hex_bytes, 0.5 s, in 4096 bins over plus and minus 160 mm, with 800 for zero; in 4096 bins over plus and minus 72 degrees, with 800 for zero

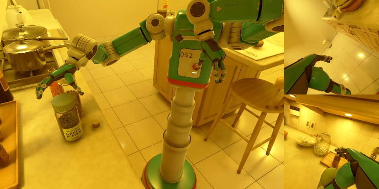R -201 293 391, 16 74 -65, -84 -24 -48, 63, tips 10 -19 75, 14 81 75, 2 82 75, -8 82 73, -19 79 59. L 184 255 453, 0 100 0, -55 0 84, 63, tips 10 8 81, 16 -69 82, 4 -70 83, -7 -26 44, -14 -25 40. Camera 463, 1 59 81, 100 -2 0

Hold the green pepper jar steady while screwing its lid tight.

85381C7485DBB909FF0008008008008008008008008008008008008008008008007FF7FB801800800800000800800800800800800800800800800800800800800800
